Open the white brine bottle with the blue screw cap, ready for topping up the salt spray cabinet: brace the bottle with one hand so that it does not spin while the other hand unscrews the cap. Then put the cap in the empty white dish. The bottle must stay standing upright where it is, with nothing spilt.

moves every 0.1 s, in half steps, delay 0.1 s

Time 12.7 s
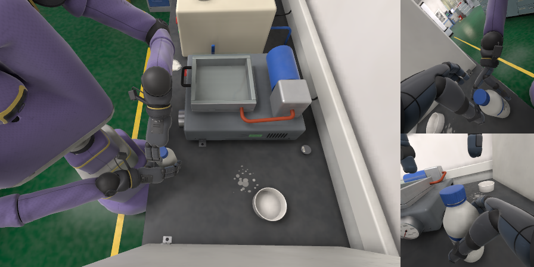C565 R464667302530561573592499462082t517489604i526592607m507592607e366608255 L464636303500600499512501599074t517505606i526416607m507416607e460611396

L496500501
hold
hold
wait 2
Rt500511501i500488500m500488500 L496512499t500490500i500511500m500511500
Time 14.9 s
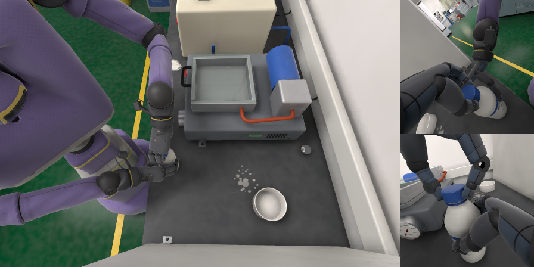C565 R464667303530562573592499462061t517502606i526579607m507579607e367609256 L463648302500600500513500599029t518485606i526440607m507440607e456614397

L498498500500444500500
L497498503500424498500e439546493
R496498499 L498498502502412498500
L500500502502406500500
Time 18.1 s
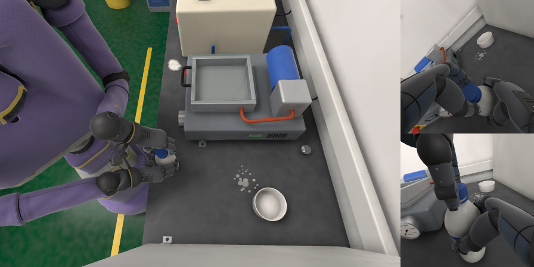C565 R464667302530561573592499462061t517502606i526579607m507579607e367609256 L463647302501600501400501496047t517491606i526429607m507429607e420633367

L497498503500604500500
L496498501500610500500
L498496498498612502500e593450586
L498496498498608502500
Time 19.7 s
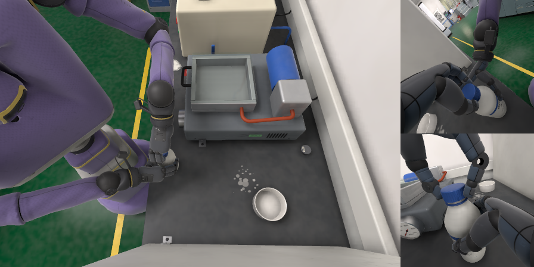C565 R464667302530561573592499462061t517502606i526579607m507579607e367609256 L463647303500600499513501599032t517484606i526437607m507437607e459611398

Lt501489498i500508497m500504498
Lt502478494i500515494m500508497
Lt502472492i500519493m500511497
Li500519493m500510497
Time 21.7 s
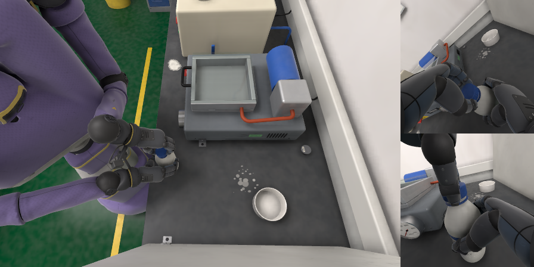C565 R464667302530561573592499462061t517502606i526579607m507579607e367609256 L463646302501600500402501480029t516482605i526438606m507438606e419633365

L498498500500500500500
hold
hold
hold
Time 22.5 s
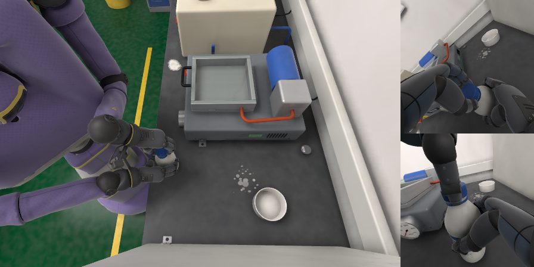C565 R464667302530562573592499462061t517502606i526579607m507579607e367608256 L463646302501600500402501480029t517483605i526438606m507438606e419633365

hold
Lt503481495i500513496m500507498
Lt501495499i500503499m500502499
Lt500502500i500498500m500498500
Lt500503500i500496500m500496500
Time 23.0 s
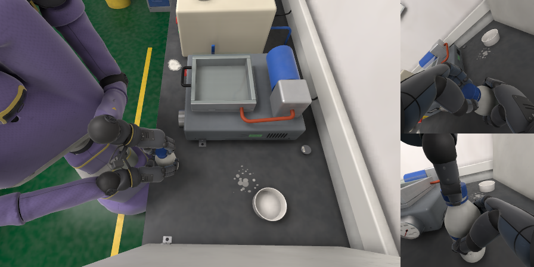C565 R464667302530562573592499462061t517502606i526579607m507579607e367608256 L463646302501600500402501480031t517484605i526437606m507437606e419633365

Lt500507500i500494500m500494500
Lt500508500i500491500m500492500
Lt500506500i500494500m500495500
Lt500502500i500497500
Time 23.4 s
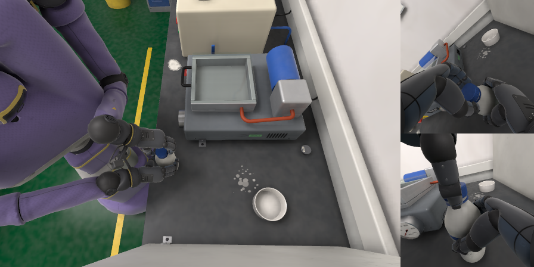C565 R464667302530562573592499462061t517502606i526579607m507579607e367608256 L463647302501600500402501480045t517490605i526430607m507430607e419633365

hold
hold
L498498500500512500500
L498498502500544500500
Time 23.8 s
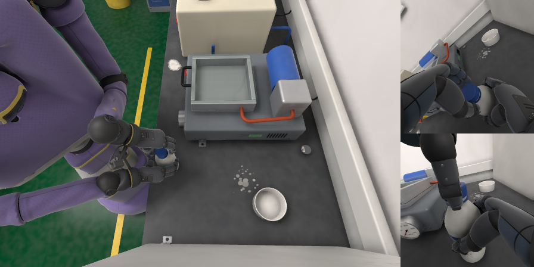C565 R464667302530562573592499462061t517502606i526579607m507579607e367608256 L463646302501600500402501481047t517491605i526429607m507429607e419633365

L499500504500574500500
L499500504500596500500e557488592
L498498500500606500500
L498496500500610500500
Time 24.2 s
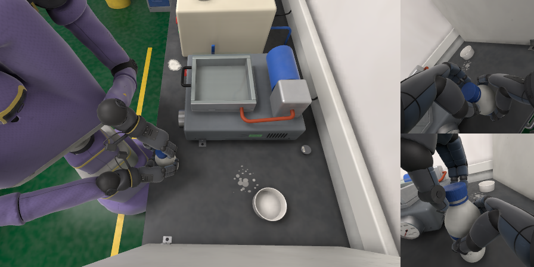C565 R464667302530562573592499462061t517502606i526579607m507579607e367609256 L463647303501600501404501529047t517491605i526429607m507429607e426632379

L500494500498610502500
L500496500498608502500
L500494500498602502500
L498494498500594502500
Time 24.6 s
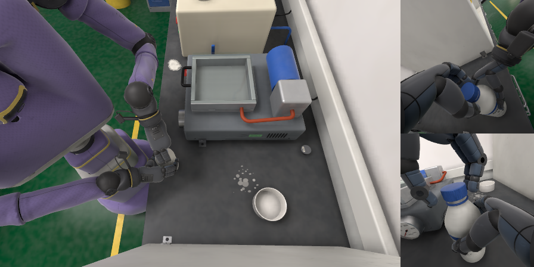C565 R464667302530562573592499462061t517502606i526579607m507579607e366609256 L463647303501600500466500594047t517491605i526429607m507429607e445622396

L500494498498580500500
L500496500498548500500
hold
hold
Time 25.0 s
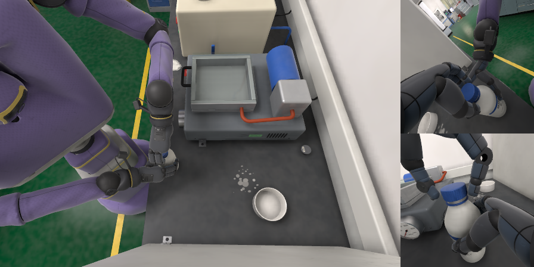C565 R464667302530562573592499462061t517502606i526579607m507579607e366609256 L463647303501600499513500599047t517491605i526429607m507429607e458611398

L498496498500500500500
hold
Lt500493500i500506500m500506500
Lt500487500i500512500m500512500
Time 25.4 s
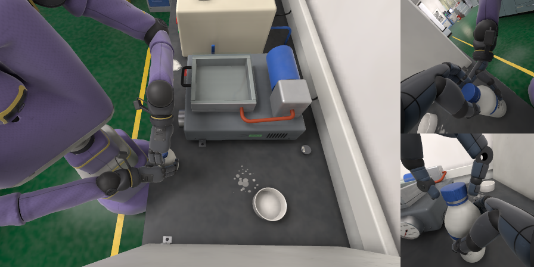C565 R464667302530562573592499462061t517502606i526579607m507579607e366609256 L463647303501600499513500599047t517491605i526429607m507429607e459611398

Lt500487500i500512500m500512500
Lt500498500i500502500m500501500
Lt501491498i500505498m500501499
Lt502480494i500512495m500505497
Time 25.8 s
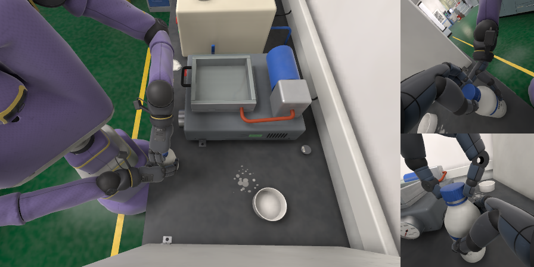C565 R464667302530562573592499462061t517502606i526579607m507579607e367609256 L463647302500600499513501599033t517484606i526436607m507436607e459611398

L498498500500496500500t503474492i500517493m500508497
L496498501500474500500i500517494
L496498501500446500500t503474492i500520493m500511497
L496498501500426500500
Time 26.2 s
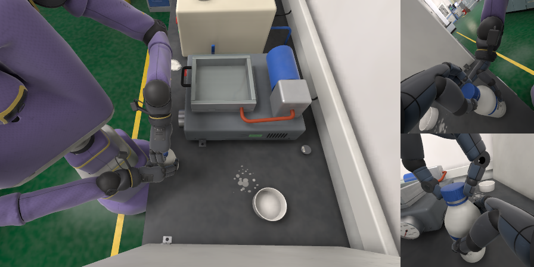C565 R464667302530562573592499462061t517502606i526579607m507579607e367609256 L463647303500600500499500600029t517481605i526436606m507436606e457612398

L498498500500412498500
L498500500502408498500
L498500502502406500500
L498500502500406498500
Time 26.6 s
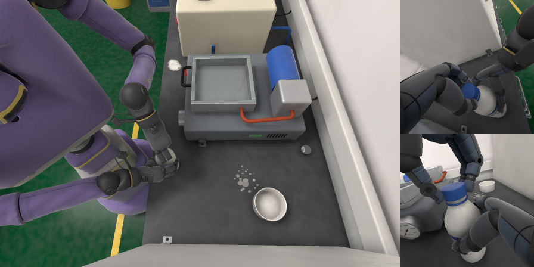C565 R464667302530562573592499462061t517503606i526579607m507579607e367609256 L463647302500600500439500579029t516481605i526437606m507437606e444623395

L498500500502406498500
L496502501502406500500
L496502501502408498500
L496500501502420498500
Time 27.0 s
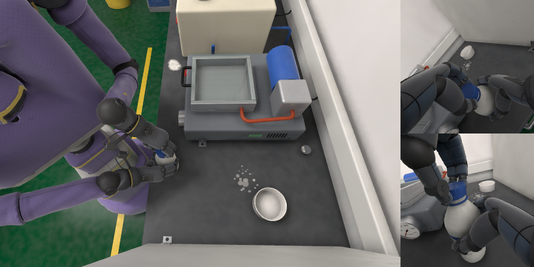C565 R464667302530562573592499462061t517503606i526579607m507579607e367609256 L463646303501600500402501520029t516481605i526437606m507437606e428632379

L498500500502436500500
L498500502502462500500
hold
hold
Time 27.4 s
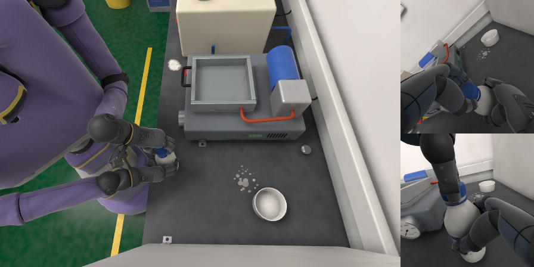C565 R464667302530561573592499462061t517502606i526579607m507579607e367609256 L463646302501600500402501481029t517481605i526437606m507437606e420633365

hold
L498498500
L498496500
L498494500
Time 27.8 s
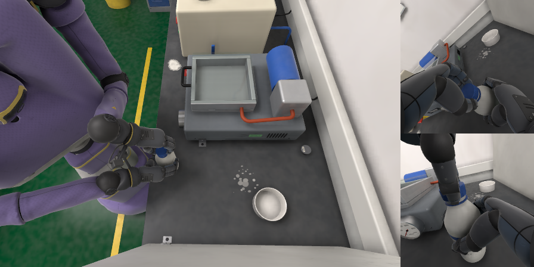C565 R464667303530561573592499462061t517502606i526579607m507579607e367609256 L463646303501600500402501480029t517481605i526437606m507437606e420633365

L498490500
L498488500
L498486500500500500500
L498486500
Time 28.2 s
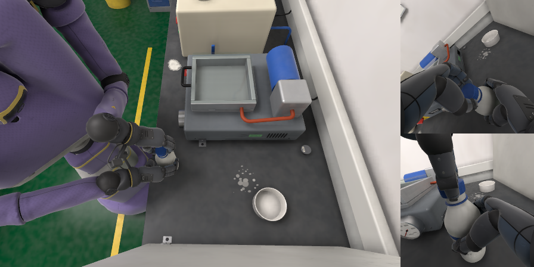C565 R464667302530561573592499462061t517502606i526579607m507579607e367609256 L463645303501600501402501481029t517481605i526437606m507437606e420633364

L498486500
L498484500
L498486500
hold
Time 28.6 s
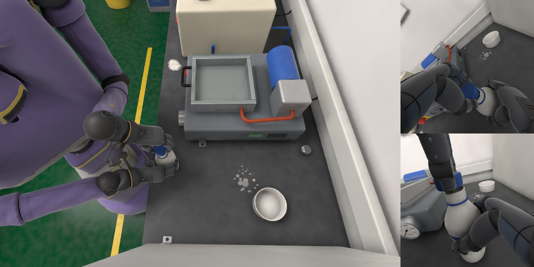C565 R464667302530562573592499462061t517502606i526579607m507579607e366609256 L463642303501600501402501480029t517481605i526437606m507437606e421633363

hold
L496496501
hold
Rt501522499i500484499m500491500 L500498500
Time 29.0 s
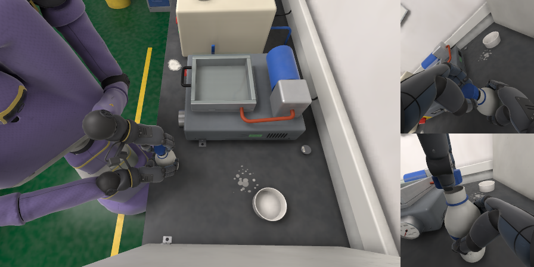C565 R464667302530562573592499462061t517502606i526579607m507579607e367609256 L463641303501600501402501480029t517481605i526437606m507437606e421633363

Rt500507500i500494500m500497500 L515500493500502500500
Rt500499500i500501500m500501500 L534500486500504500500
Rt500497500i500503500m500503500 L551500481500508500500
Rt500495500i500505500m500505500 L564500474500510500500
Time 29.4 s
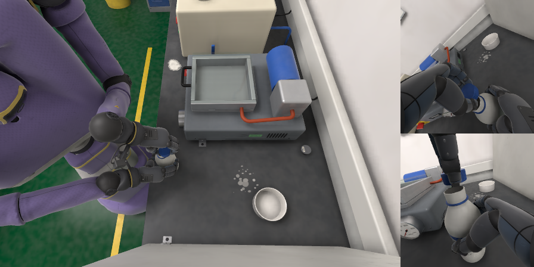C565 R464667302531562573592499462064t517500606i526581607m507581607e367609256 L468642300501600501402501483029t517481605i526437606m507437606e423632362

Rt500489499i500513500m500513500 L579500468498512500500
Rt500489498i500510500m500511500 L592500463498514500500
Rt500493499m500507500 L596498462500518500500e564470476
R495496495 L596494462500520500500t504473491i500519494m500510498e578462483
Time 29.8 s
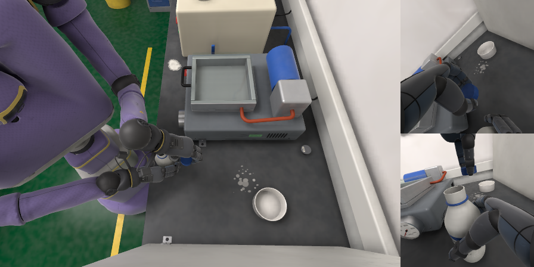C565 R464667302530562573592499462082t517490604i526592607m507592607e367609256 L487643293500600501400500493029t517481605i526437606m507437606e433628356

R486496474 L599488464498522498500e583456488
R475496452498502500500 L597484464498526498500e572454484
R464494430497504503500 L579480468498524500500e555458482
R454494414493506504500e451496437 L562476476498522500500
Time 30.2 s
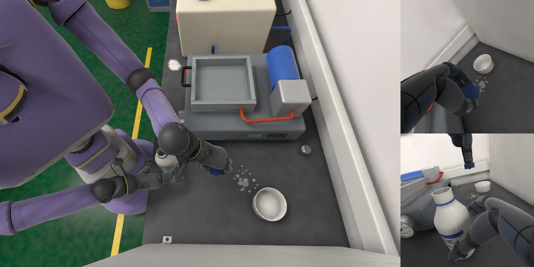C565 R461667295531563572592500461082t517489604i526592607m507592607e364608251 L508641284500600501401500510029t517481605i526437606m507437606e449619352

R453494406491508504500e444496441 L551472479498522498500
R451496406489508506500e447492444 L547468480498522498500
R454496414489508506500e452488451 L552462474498522500500
R461496425489508505500e459490462 L563454470500522500500
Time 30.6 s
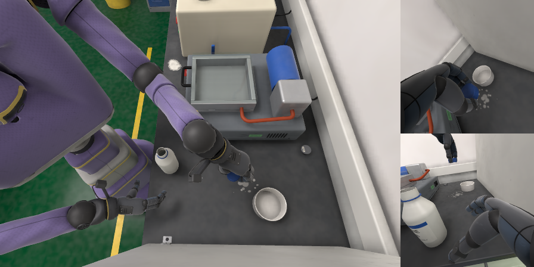C565 R451667274532569565589500455082t517489604i526592607m507592607e351608238 L520635279500600500404500527029t517481605i526437606m507437606e458611349

R475498452491506504500 L564454465500520500500
R487500480 L560462466498516500500
R495498497 L545472474498510500500
L531480483500506498500
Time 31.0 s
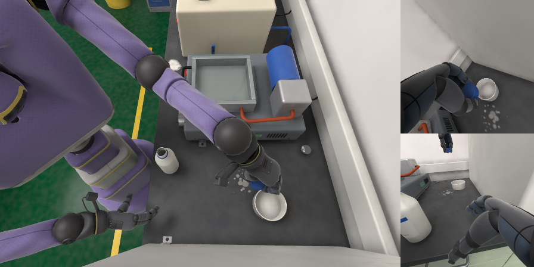C565 R446667264532573560588500452082t517489604i526592607m507592607e345606233 L534627272499600500408499539029t517481605i526437606m507437606e466597340

R496496501 L512488491
L502492498
hold
hold
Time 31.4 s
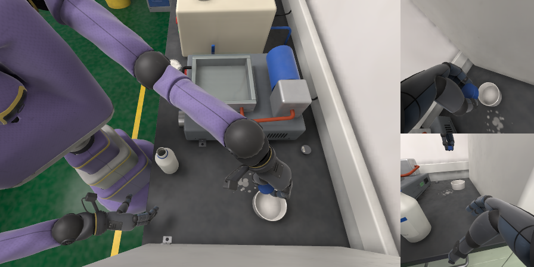C565 R446667264532573560588500452082t517489604i526592607m507592607e345606233 L538625270500600500409500541029t517481605i526437606m507437606e468591337

hold
hold
R499498504
hold
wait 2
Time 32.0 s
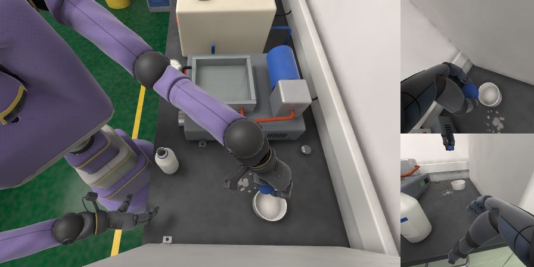C565 R446667265532573560588500452082t517489604i526592607m507592607e345606233 L538625270500600500409500541029t517481605i526437606m507437606e468591337

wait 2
R498496502e499506496 Le503502495
Re498512492 Le505510497
R496496501e497514488 L498494500e505514497
R498494500e497514488 Le505514495
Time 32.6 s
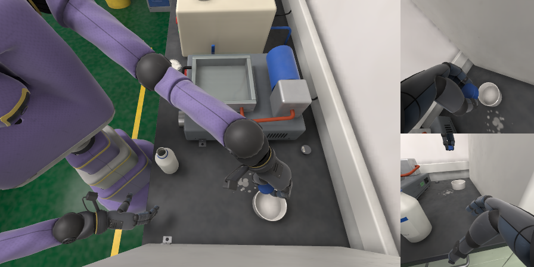C565 R446667265532573560588500452082t517489604i526592607m507592607e344608232 L538626270500600500409500541029t517481605i526437606m507437606e468593337

Re497518488 Le505518495
Re497522486 Le507522496
Re497524484 Le509524496
Re499524484 Le509526494
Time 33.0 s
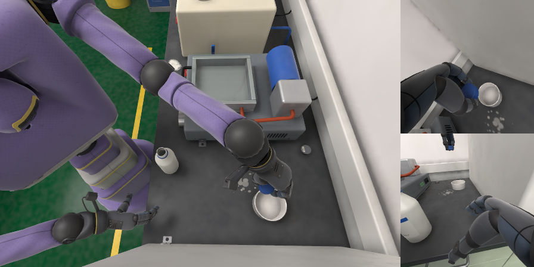C565 R446667265532573560588500452082t517489604i526592607m507592607e343613230 L538625270500600500409500541029t517481605i526437606m507437606e470598337

Re498526482 L497494503e509528494
Re500528482 Le511528494
Re500528482 Le510526492
Re502528481 Le512526491
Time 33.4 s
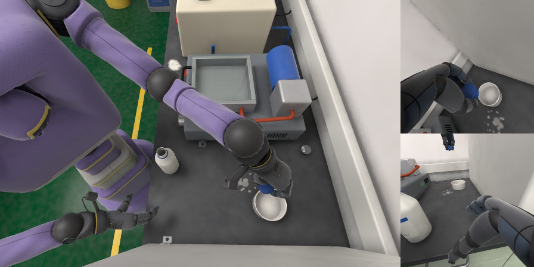C565 R446667265532573560588500452082t517489604i526592607m507592607e342619226 L538625270500600500409500541029t517481605i526437606m507437606e472605336

R498496502e502528481 Le512526491
Re504528483 Le512526489
Re504528483 Le512526489
Re504528483 Le512526489
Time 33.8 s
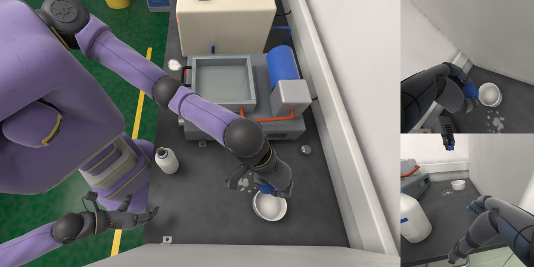C565 R446667265532573560588500452082t517489604i526592607m507592607e342626222 L538625270500600500409500541029t517481605i526437606m507437606e474611334

Re506528482 Le512524489
Re507528484 Le512524487
Re509526484 Le512522487
R498498500e509526484 L496498501e512520489
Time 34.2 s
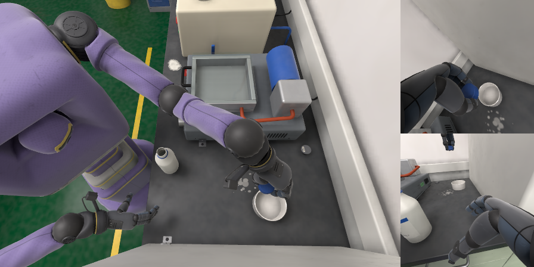C565 R446667265532573560588500452082t517489604i526592607m507592607e342633218 L538625270500600500409500541029t517481605i526437606m507437606e477617333

Re509522486 Le510518490
R498498502e508518490 Le508514490
Re507514492 Le507510492
Re507512492 Le505508493
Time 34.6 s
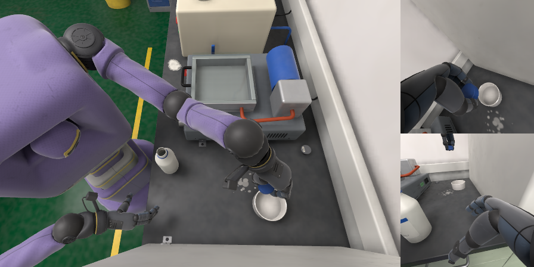C565 R446667265532573560588500452082t517489604i526592607m507592607e344638215 L538625270500600500409500541029t517481605i526437606m507437606e479622331

R498500500 L498500500
Re503506497 Le503504495
hold
hold
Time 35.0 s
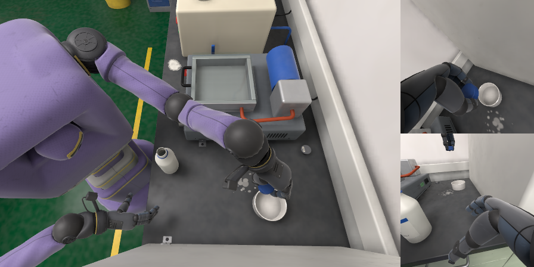C565 R446667265532573560588500452082t517489604i526592607m507592607e344640214 L538625270500600500409500541029t517481605i526437606m507437606e480624330

hold
hold
hold
L507512496
L518530490498502498500
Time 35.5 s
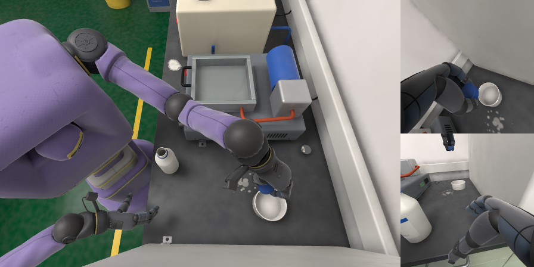C565 R446667265532573560588500452082t517489604i526592607m507592607e344640214 L538625270500600500409500541029t517481605i526437606m507437606e481624330

L527546484
L533560481497500497500
L536570478
L536580478499500494500
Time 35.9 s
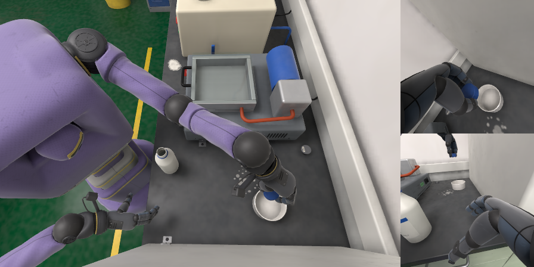C565 R446667265532573560588500452082t517489604i526592607m507592607e344640214 L544635266502600499409502541029t517481605i526437606m507437606e480625329

L535584482496502493500
L530588489497502495500
R498498502 L524582499497500495500
L515568505497500495500
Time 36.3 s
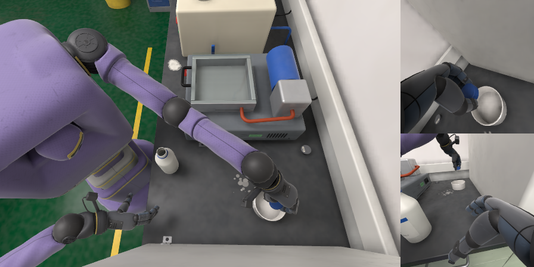C565 R446667265532573560588500452082t517489604i526592607m507592607e344640214 L552654262505600498409505542029t517481605i526437606m507437606e478626327

L509550512497500495500t502473491i500519493
L503532516
L500514510
hold
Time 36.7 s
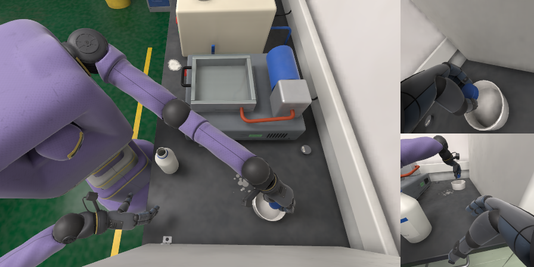C565 R446667265532573560588500452082t517489604i526592607m507592607e344640214 L555666263508600496410509542029t516481605i526437606m507437606e477630329

hold
hold
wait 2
L497494505
hold
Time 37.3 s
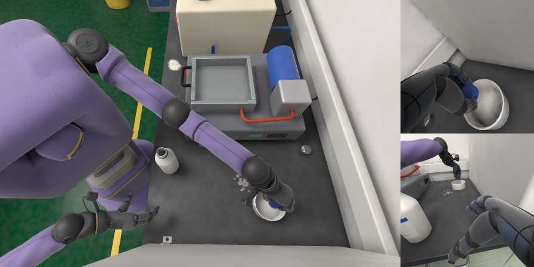C565 R446667265532573560588500452082t517489604i526592607m507592607e344640214 L555667264508600496410509542029t516481605i526437606m507437606e477630329

hold
hold
L495510503
L494526501
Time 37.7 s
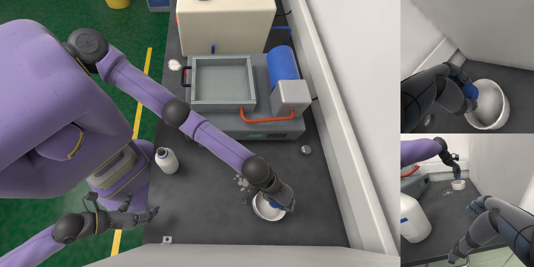C565 R446667265532573560588500452082t517489604i526592607m507592607e344640214 L555667264508600496410509542029t516481605i526437606m507437606e477630329

L494540501
L494544501
L495544503
L497536503
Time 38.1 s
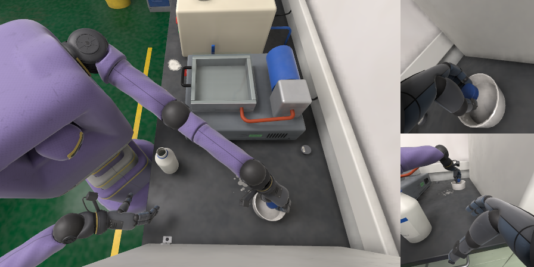C565 R446667265532573560588500452082t517489604i526592607m507592607e344640214 L555675264508600496410509542029t516481605i526437606m507437606e476632328

L497528503
L495520503
L495512503
L495506503
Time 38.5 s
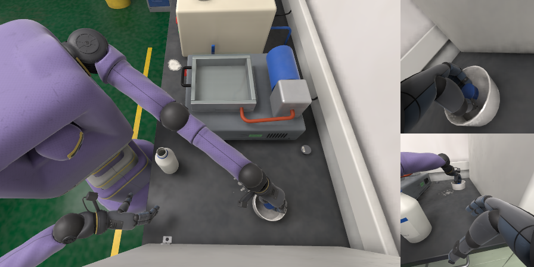C565 R446667265532573560588500452082t517489604i526592607m507592607e344640214 L555683264508600496410509542029t516481605i526437606m507437606e476630326

L494502501
L495498503t504473491
hold
hold
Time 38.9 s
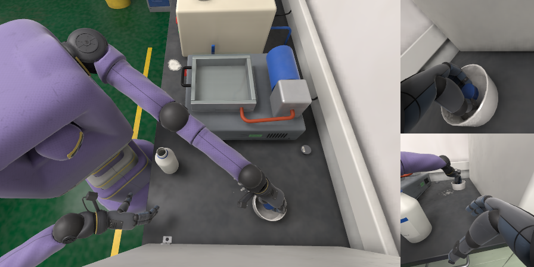C565 R446667265532573560588500452082t517489604i526592607m507592607e344640214 L555684264508600496410509542029t516481605i526437606m507437606e476629325

Lt502486497i500510497m500505499
Lt499500500i500499500m500499500
Lt500502500i500498500m500498500
Lt500504500i500496500m500496500
